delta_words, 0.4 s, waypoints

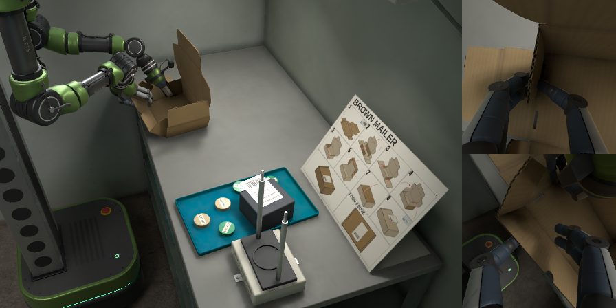R -335 965 1398, 37 84 40, 93 -35 -15, 50, tips 0 -35 146, 12 33 147, -12 33 147. L -244 993 1508, 31 88 35, 49 17 -86, 0, tips 0 4 142, 12 -9 146, -12 -10 145. Base. Camera 1814, 0 66 75, 100 0 0

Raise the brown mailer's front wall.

R left 23 up 3 near 46 tipnear 2 cw 2 tipright 3 open 34t500480500i500521500m500521500 L left 7 down 18 near 2 tipnear 2t500478487i500523489m500523490 B500500500
